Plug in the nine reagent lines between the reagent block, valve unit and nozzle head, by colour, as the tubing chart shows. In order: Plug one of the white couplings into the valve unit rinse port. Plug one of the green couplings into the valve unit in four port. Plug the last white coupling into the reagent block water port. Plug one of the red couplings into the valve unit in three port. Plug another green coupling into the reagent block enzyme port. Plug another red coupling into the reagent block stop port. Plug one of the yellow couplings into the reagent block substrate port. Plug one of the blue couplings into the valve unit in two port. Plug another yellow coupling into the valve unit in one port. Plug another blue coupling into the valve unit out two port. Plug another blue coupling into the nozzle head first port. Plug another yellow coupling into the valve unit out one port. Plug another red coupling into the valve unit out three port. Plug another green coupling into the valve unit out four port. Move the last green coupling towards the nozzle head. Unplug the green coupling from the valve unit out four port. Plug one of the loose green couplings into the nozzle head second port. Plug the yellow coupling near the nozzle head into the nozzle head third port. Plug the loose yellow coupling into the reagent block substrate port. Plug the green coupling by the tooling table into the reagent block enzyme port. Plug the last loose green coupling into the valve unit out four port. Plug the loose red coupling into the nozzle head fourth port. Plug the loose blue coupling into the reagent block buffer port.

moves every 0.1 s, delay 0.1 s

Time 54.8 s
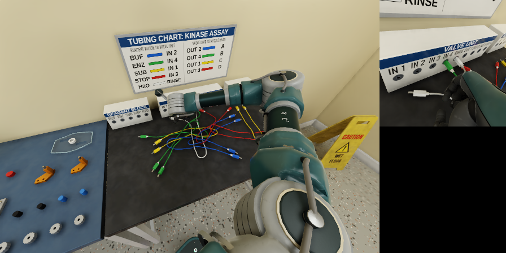C546 R488625382471595512555506583008t517530606i518563607m506544574r490540566l479540559e565554337 E459546

hold
hold
R494503507e493499503
R489507516e483499507
R484512523e479500508
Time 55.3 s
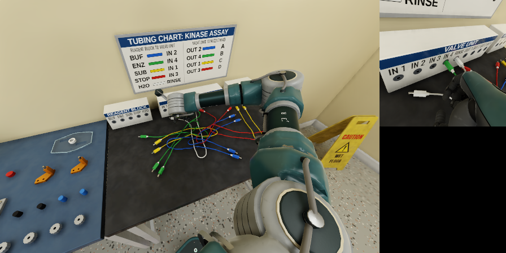C546 R486626385471595512555506583010t517529606i518565608m506544574r490540566l479540560e561554338 E459546

R484515523
R490516515
R496516505
R500514499
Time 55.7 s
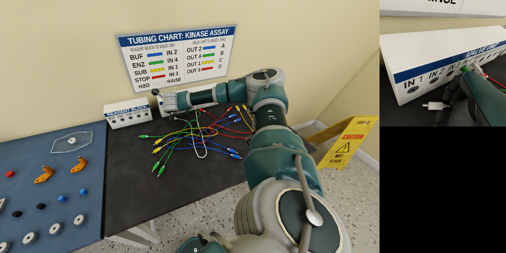C546 R482632393472595512555506583010t517529606i518565608m506544574r490540566l479540560e555555340 E459546

R500510498
R500505498
hold
hold
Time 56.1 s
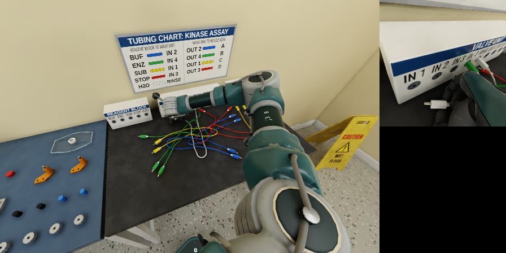C546 R482635393471595512555506583010t517529606i518564607m506544574r490540566l479540560e554557341 E459546

Rt500505500i500496500
R500502498
Ri500496501
Rt500498500i499501501
Rt501505497i501494498m500500499r500500498l500500499
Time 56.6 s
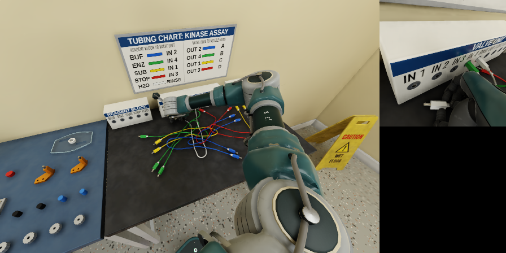C546 R482635393471595513555506583005t517533607i518562607m506543574r490540566l479539560e554557341 E459546

Rt502514493i503487493m500500497r500500497l500500497
Rt502519489i503482489m500500497r500500497
Ri502484491m500500497r500500497l501501497
Rt502519489i501484492m500500497r500500497
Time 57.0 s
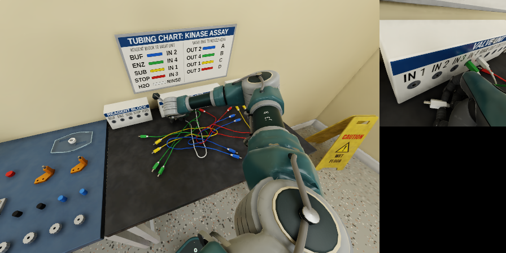C546 R482636393471595512555506583001t518534605i521558605m506544571r490540563l478540557e554557341 E459546

Rt502519489m500500497r500500497l501501498
R500501498m500500497r500500497l500500498
R500501498m500500497l500500498
Rm500500497r500501497l500500498
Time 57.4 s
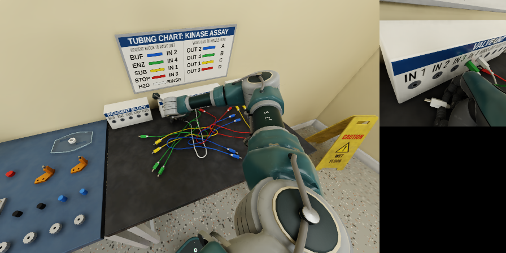C546 R482636393471595512555506583001t518535606i519559606m506544567r490540560l479541554e554557341 E459546

hold
Rm500501497l500501498
hold
Rt502518488r499501499
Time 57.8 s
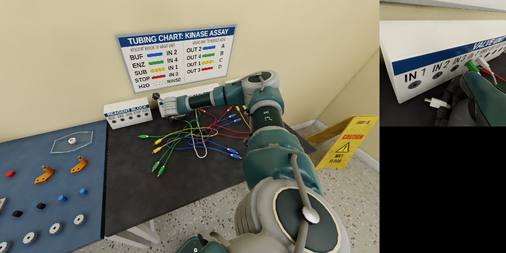C546 R481636393471595512555506583001t518536606i519559606m506544564r490541557l478541552e554557341 E459546

hold
hold
R500494498r500502499
R500485497
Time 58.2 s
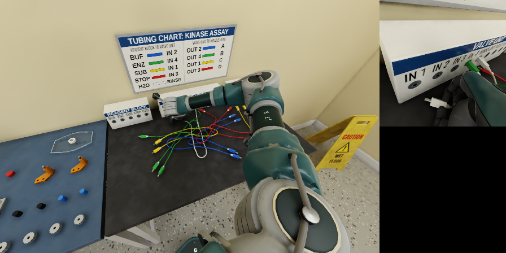C546 R481635393471595512555506583001t519536606i518559606m506545563r490542556l478542551e554556341 E459546

R497472493500502501500t501517489i503485492
R494463485501505501500t500512492i502488494m500501499l500501499
R487458471502511502500t500508495i502492497m500501498r500501499
R480458459502516503500t500509494i502491496m500501499r500500499
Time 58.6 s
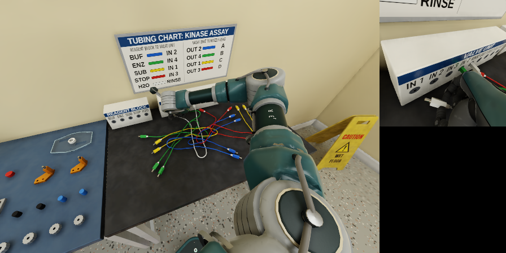C546 R480623389471595515559506580002t519535606i518559606m506545562r490543556l478542551e555552340 E459546

R475463450503519503500t500512493i502489495e472484506
R473471445503521503500t501514491i502487493m500500501l500499500
R471483441503523503500t502516490i503485492r500500501
R470497440503524503500t502518488i503484490e440492504
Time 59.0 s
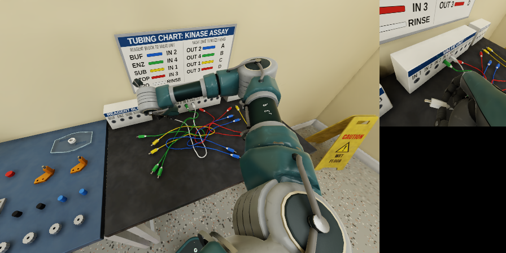C546 R470609369472592527579507561002t518535606i518559607m506546562r490543555l478542550e539547343 E459546

R471512443504523502500t502519488i504483490e433487499
R474521454504520501500t502521487i504481489e434485493
R478524489502513501500e454489492
R482521525501507501500e477496495
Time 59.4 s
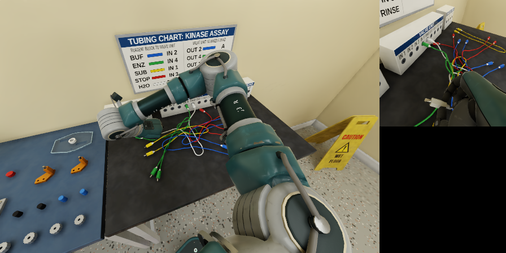C546 R459615349479589540594506535001t518536606i518559607m506546562r490543556l478542550e514543341 E459546

R487517544e488505498
R489514546
R491512541
R493511535e496516501
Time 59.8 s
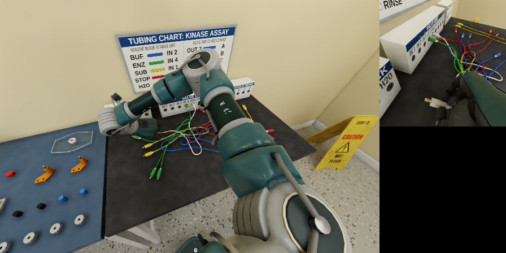C546 R453622367480589541595507530001t518536606i518558607m506546562r490543556l478542550e511545340 E459546

R495508527e497515501
R497507521
R497504513t502519488i504483489
R498501506t502515491i503486492m500500499r500500499
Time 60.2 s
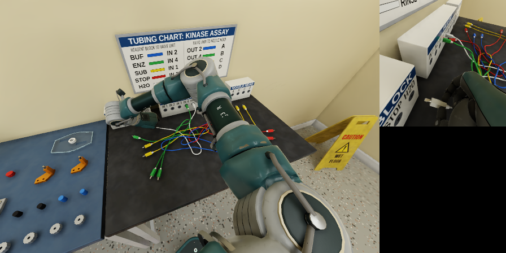C546 R451626378480589541595507531001t518536606i518558607m506546562r490543556l478542550e509550340 E459546

R499499502t501510494i502490495l500501499
Ri502491496l501501500
Rt501510494l501500500
Rm500500501
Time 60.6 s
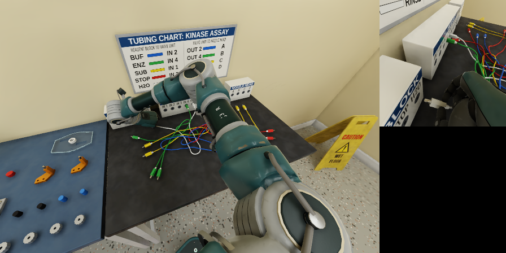C546 R451626380480589541595507531002t518535607i519559608m506546562r490543555l478542550e509550341 E459546

hold
hold
hold
hold
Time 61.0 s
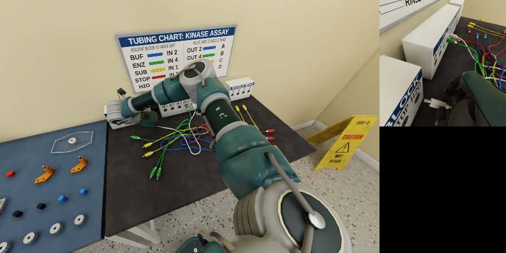C546 R451626380480589541595507531002t518535607i519559608m506546562r490543555l478542550e509550341 E459546

hold
hold
R497498500495505498500
R495496502489510497500
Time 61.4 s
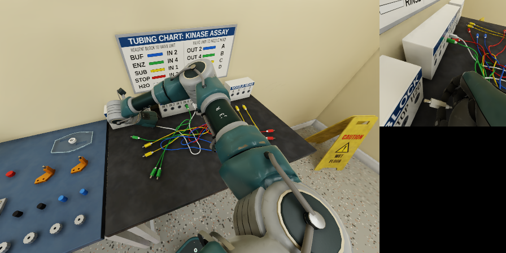C546 R451626380481589540595507530002t518535607i519559608m506546562r490543555l478542550e508550340 E459546

R494495502487511497500
R496496501488510497500
R497497500491508498500
R498497499494505499500
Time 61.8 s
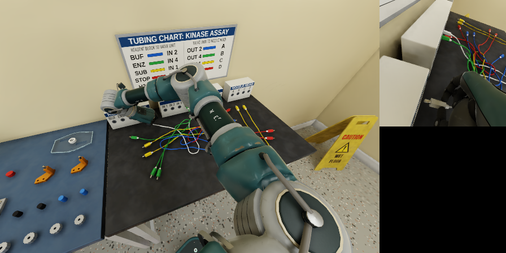C546 R449625380490596526599507514002t518535607i519559608m506546562r490543555l478542550e501552338 E459546

hold
R500499499
hold
hold
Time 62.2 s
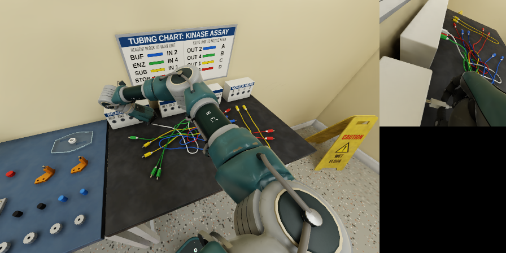C546 R449625380491597522599507511002t518535607i519559608m506546562r490543555l478542550e500553338 E459546

hold
hold
hold
hold
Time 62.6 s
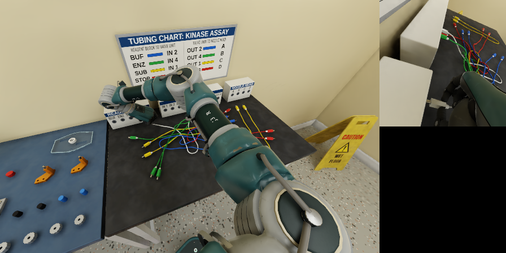C546 R449625380491597523599507511002t518535607i519559608m506546562r490543555l478542550e500553338 E459546

hold
hold
hold
hold
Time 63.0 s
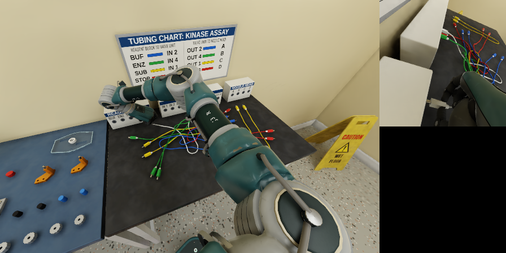C546 R449625380491597523599507511002t518535607i519559608m506546562r490543555l478542550e500553338 E459546

hold
hold
hold
hold
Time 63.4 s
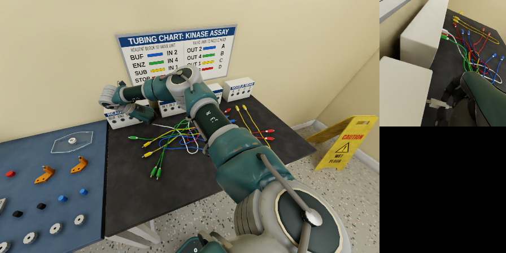C546 R449625380491597523599507511002t518535607i519559608m506546562r490543555l478542550e500553338 E459546

hold
hold
hold
R499500500
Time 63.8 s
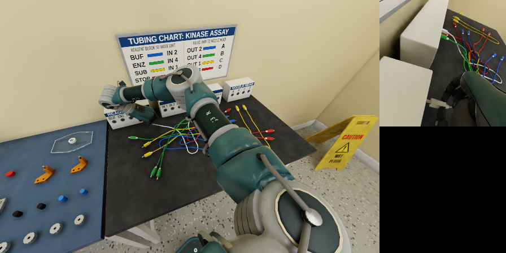C546 R449625380491597523599507511002t518535607i519559608m506546562r490543555l478542550e500553338 E459546

R499500501
R499500502
R499499501
R499497500
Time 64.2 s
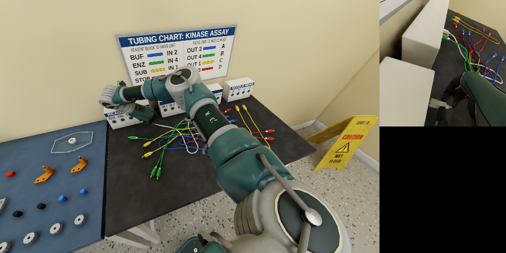C546 R449625381491597523599507511002t518535606i519559608m506546562r490543555l478542550e500553337 E459546

R498494499t502509495i501490494l500500501
hold
R499498500t503510495i502489493
R500501501t503513493i503488492r500500501
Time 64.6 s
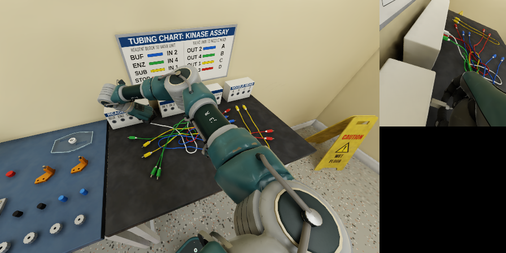C546 R448624382491597523599507511002t517535606i518559608m506546562r490543555l478542551e499553337 E459546

R501502502t503515492i503486491
Rt503517490i502484489
R500500501500501500500t504519489i501482488
Rt505521487i504481486
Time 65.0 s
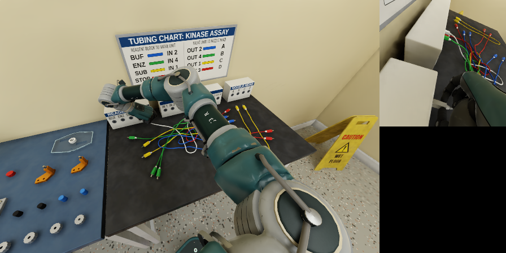C546 R448624382491597523599507511002t516535606i518558608m506546562r490543556l478542551e499553337 E459546

hold
R502499500
hold
R501499501499501500500
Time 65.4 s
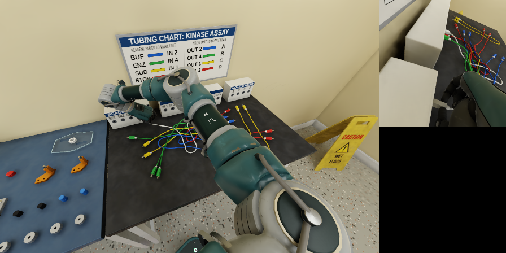C546 R448624382491597522599507511002t516535606i519559608m506546562r490543556l478542551e499553337 E459546

R501499502
R500499504498502500500
R500498506498504500500
R499498508499505500500
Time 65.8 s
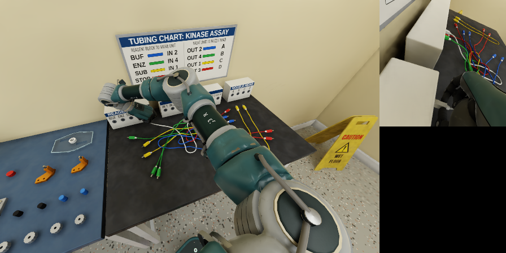C546 R447624383491598520599507509002t516535606i519559608m506546562r490543556l478542551e497554337 E459546

R498499508500504500500
R499499509500504500500
R499499510t509520488
R499499509501503500500t508519488i504480487
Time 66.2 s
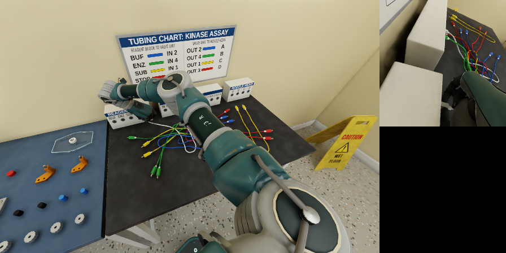C546 R447624385493598519600507504001t512536606i519559608m506546562r490543556l478542551e493556336 E459546

R498498508
hold
R498499505
hold
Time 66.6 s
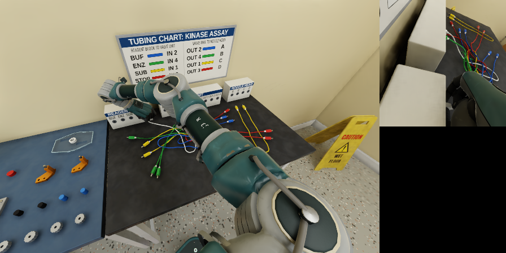C546 R446624386493598520600507502000t511537605i518559609m506546562r490543556l478542551e491557335 E459546

hold
R500499505
R500499506
R500499507
R500500507
R501499507
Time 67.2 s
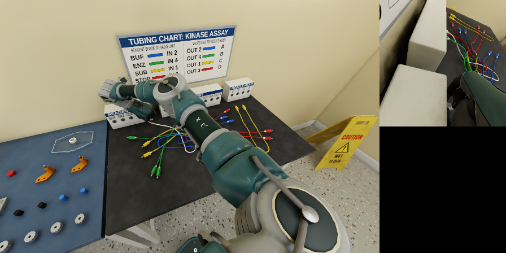C546 R446624387493598520600507502000t511537605i518560609m506546562r490543556l478542551e491557335 E459546

hold
hold
R501498506
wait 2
R501498507
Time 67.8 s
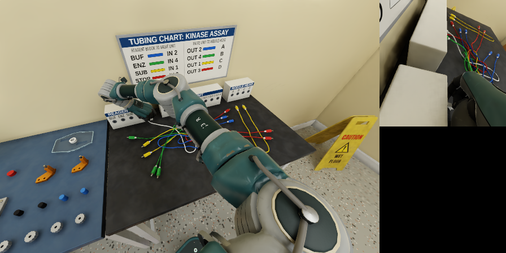C546 R446624387493598520600507502000t511538605i518560609m506546562r490543556l478542551e492557335 E459546

hold
R500499507
hold
hold
